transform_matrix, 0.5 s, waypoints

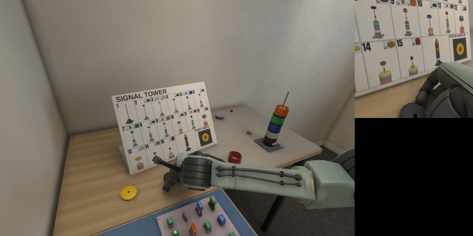R 469 280 2, 31 29 -91, 69 -72 0, 27, tips 22 23 131, 22 86 130, 8 52 86, -13 48 76. Base. Camera 68 477 515, 77 -41 -50, -45 -89 4
matrix: 0.655 0.691 0.306 0.469 0.627 -0.723 0.289 0.280 0.421 0.002 -0.907 0.002; gripper: 0.027; thumb: 0.022 0.023 0.131; index: 0.022 0.086 0.130; middle: 0.008 0.052 0.086; ring: -0.013 0.048 0.076
base: 0.000 0.000 0.000

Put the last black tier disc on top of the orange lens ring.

matrix: 0.655 0.691 0.307 0.474 0.627 -0.723 0.289 0.251 0.421 0.003 -0.907 0.058; gripper: 0.012; thumb: 0.022 0.034 0.126; index: 0.023 0.076 0.128; middle: 0.008 0.052 0.080; ring: -0.013 0.049 0.071
